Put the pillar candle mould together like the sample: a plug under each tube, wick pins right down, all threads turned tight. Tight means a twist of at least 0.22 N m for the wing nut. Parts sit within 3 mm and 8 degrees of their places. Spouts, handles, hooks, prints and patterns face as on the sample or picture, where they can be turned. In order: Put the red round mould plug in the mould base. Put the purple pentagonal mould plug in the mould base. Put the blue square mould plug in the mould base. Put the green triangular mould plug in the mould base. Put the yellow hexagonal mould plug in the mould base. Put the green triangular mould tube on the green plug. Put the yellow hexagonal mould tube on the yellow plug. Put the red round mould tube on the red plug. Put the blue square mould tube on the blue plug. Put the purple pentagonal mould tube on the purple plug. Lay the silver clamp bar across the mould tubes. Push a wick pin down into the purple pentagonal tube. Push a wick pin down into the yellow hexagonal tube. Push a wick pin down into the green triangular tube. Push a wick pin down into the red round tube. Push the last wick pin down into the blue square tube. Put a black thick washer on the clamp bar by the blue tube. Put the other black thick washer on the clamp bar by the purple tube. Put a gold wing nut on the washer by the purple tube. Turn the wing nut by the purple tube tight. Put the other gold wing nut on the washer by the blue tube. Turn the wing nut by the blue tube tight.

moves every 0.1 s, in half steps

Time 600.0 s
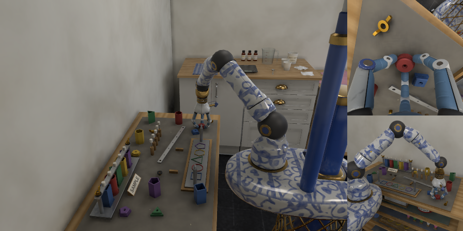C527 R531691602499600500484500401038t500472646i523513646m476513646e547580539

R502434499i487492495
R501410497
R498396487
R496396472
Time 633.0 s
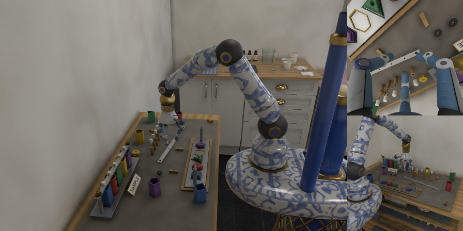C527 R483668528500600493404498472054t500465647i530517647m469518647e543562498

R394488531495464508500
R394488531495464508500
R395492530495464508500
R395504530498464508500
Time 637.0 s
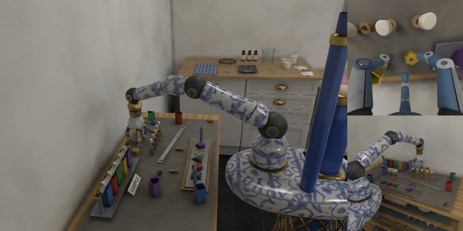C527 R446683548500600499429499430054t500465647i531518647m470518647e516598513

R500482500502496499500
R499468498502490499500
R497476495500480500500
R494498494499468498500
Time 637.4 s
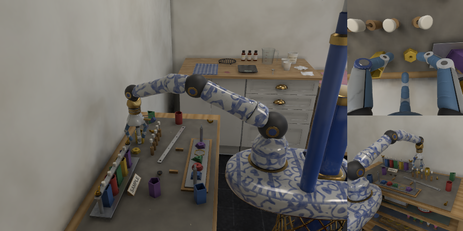C527 R446679548500600500434500425054t500465647i531518647m470518647e517597513

R493510493499462498500
R492512491500460500500
R492510491500460500500
R493510493502462499500
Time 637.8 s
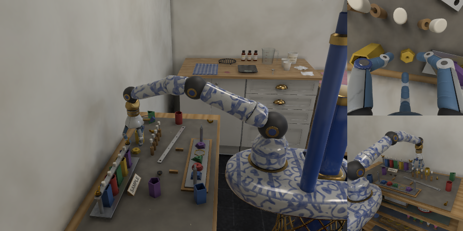C527 R444681546501600499458500409054t500465647i531518647m470518647e516599514

R491510494502464499500
R493508493500464500500
R495508496500472500500
R497506495500480500500
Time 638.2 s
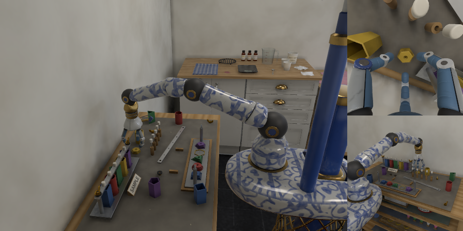C527 R443683545501600500480501402054t500465647i531518647m470518647e515602514

hold
hold
hold
R501500502500500500500
R500502500
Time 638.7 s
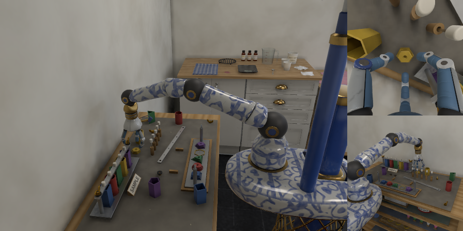C527 R442683544501600500487501401054t500465647i531518647m470518647e515602514

R500514500498500501500
R498526501
R499534503498498501500
R501536502
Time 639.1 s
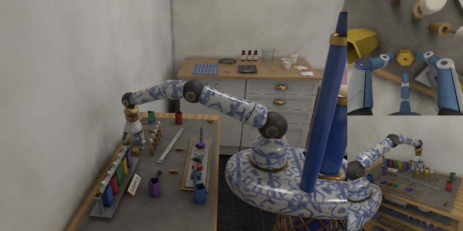C527 R442687544501600500487500401054t500465647i531518647m470518647e514604515

R502530499
R502522499
R500512500
hold
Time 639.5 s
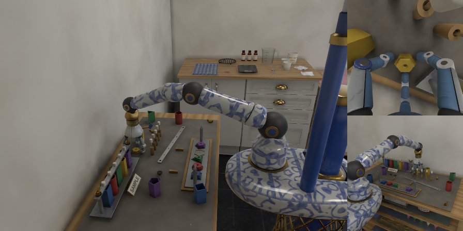C527 R442693544501600499487499401054t500465647i531518647m470518647e514606516

hold
Rt500503500i497498500m503498500
Rt500505500i495497500m505497500
Rt500505500
Rt500505500i495497500m505497500
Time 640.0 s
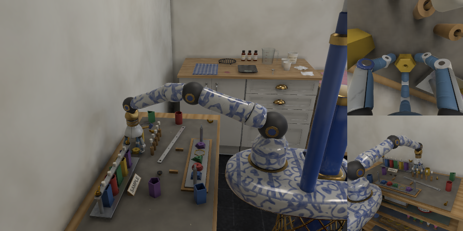C527 R442693545501600499487499401044t500470647i526515647m474515647e514606516

Rt500505500i495497500m505497500
Rt500505500i495497500m505497500
Rt500501500i499499500m502499500
Rt500504498i493496497m507496497
Rt500509496i488493494m512493494
Rt500512496i485492493m515491493
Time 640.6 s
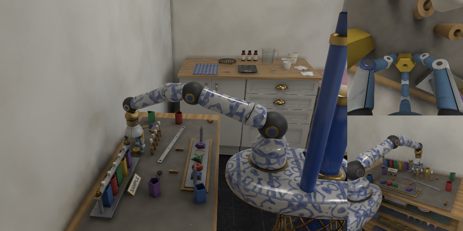C527 R442693545501600499487499401038t500473646i524513647m477513647e514606516

R500496500t500511496
R500476500m514492494
R500452500
R504424499
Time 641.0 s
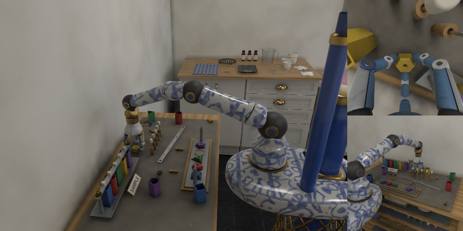C527 R442688545500600499488499401037t500473646i523513646m477513647e515604515

R511406498
R530404495500496500500
R551414493500490500500
R576438488500486500500
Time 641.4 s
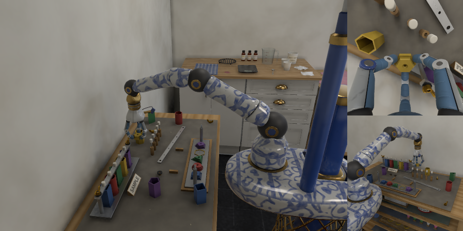C527 R446671544500600500490500401037t500473646i523513646m477513647e522588513

R594466486499484498500e567404475
R604492484501482497500
R606508483501482497500
R606514486501482497500
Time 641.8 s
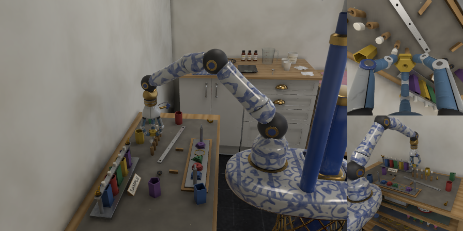C527 R469666541500600500503500400037t500473646i523513646m477513647e536570509

R606516486499482498500
R604516484499482498500
R604516484499482498500
R606516486501482497500
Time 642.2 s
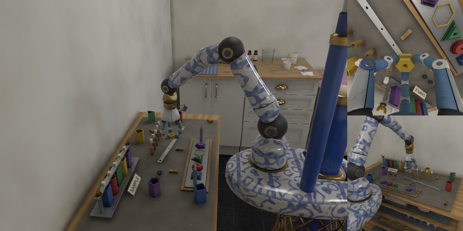C527 R491669537500600500516500401037t500473646i523513646m477513647e550559506

R604516484501482497500
R603516483499480498500
R600522485499482498500
R586540489501486497500
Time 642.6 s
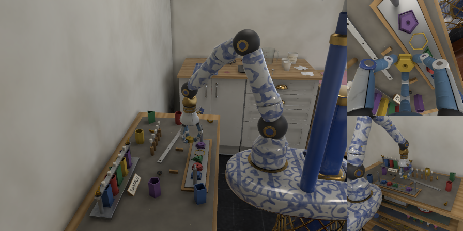C527 R513673534500600500530500405037t500473646i523513646m477513647e563553504

R567556492501488497500
R537556495
R515546497
R504524499
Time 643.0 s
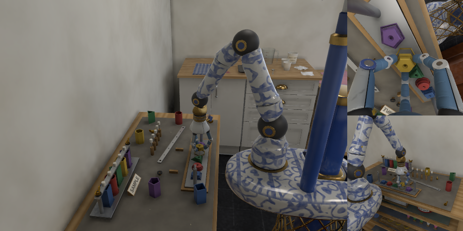C527 R522684533501600500535500406037t500473646i523513646m477513647e561555507

R502508499
R500500500
hold
hold
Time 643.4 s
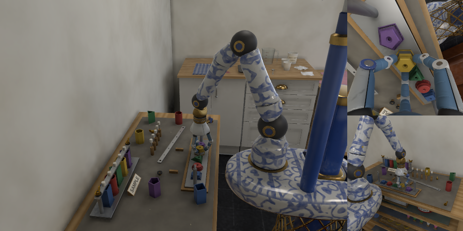C527 R523686533501600500535500406037t500473646i523513646m477513647e560555507

hold
R500506500501498502500
R499514498
R499516498
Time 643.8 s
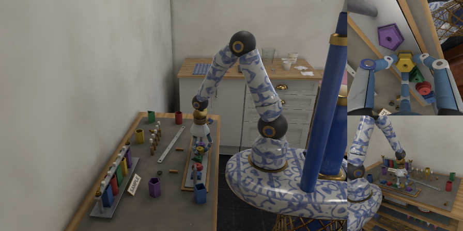C527 R523687533500600501536501407037t500473646i523513646m477513647e559556508

R500512500t500508497i490494496m511494495
R500506500t500503499i497498499m504498499
Rt500499500i501500500m499500500
Rt500499500i501501500m499501500
Rt500498500i501501500m498501500
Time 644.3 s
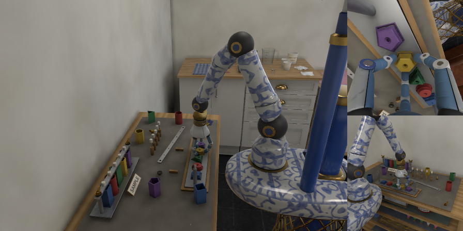C527 R523689533500600501536501407040t500472647i525514647m476514647e558556509

Rt500498500i502501500m498501500
Rt500495500i504502500m495503500
Rt500496500
hold
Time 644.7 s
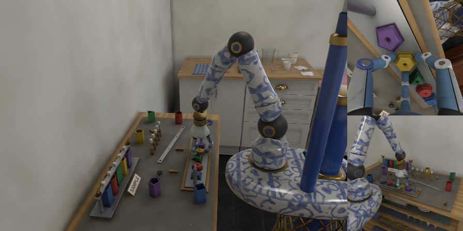C527 R523689533500600501536501407047t500468647i527515647m473516647e558556508

Ri501501500
hold
hold
R500476500
R500450500
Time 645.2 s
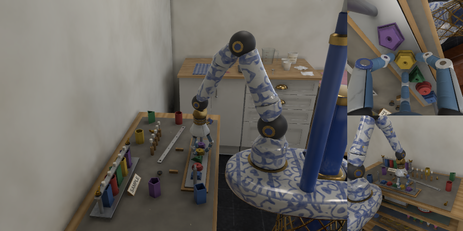C527 R522685533500600501536501407051t500467647i529516647m471517647e559556508

R500428500
R500418500
R500414500
R500416500
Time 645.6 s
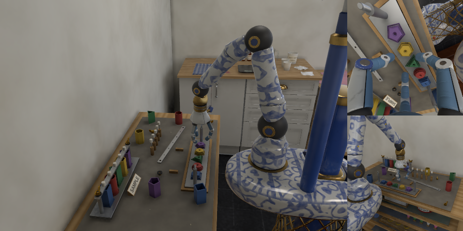C527 R522671533500600501535501407051t500467647i529516647m471517647e571550500

R500432500
R501450502
R501474502
R500492500500500500500
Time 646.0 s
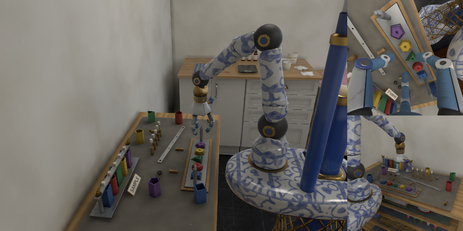C527 R523659533500600501536501407051t500467647i529516647m471517647e578549496

hold
hold
hold
B500495500
B500488500
